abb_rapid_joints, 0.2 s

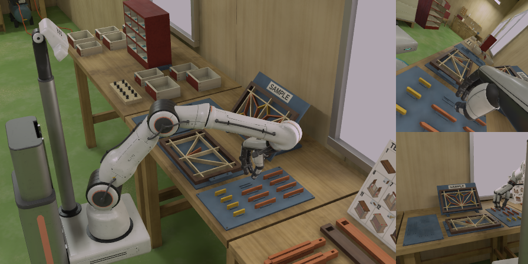R joints 20 33 74 -2 118 -162, 607 -58 64, -2 11 -99, -14 98 11, 12, tips 21 50 176, 34 83 178, 9 83 178, -14 57 93, -30 55 85. Torso joints 329. Base. Camera -161 -1535 1233, 30 80 -51, 93 -36 -2
MoveAbsJ [20.0,32.6,73.9,-2.5,118.4,-161.7], vmax, fine, tool0;
g_MoveTo 11.6;
Set_thumb [21.1,50.0,176.3];
Set_index [33.6,83.1,177.8];
Set_middle [9.3,82.7,178.0];
Set_ring [-13.6,56.8,93.3];
Set_little [-30.0,55.3,84.7];
Set_torso [329.4];
Set_base [0.0,0.0,0.0];

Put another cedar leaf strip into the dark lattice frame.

MoveAbsJ [21.9,35.1,70.6,-3.6,119.2,-162.2], vmax, fine, tool0;
g_MoveTo 11.8;
Set_thumb [21.0,50.1,176.1];
Set_index [33.6,83.4,177.8];
Set_middle [9.2,82.1,178.0];
Set_ring [-13.6,57.0,93.1];
Set_little [-29.8,55.5,84.1];
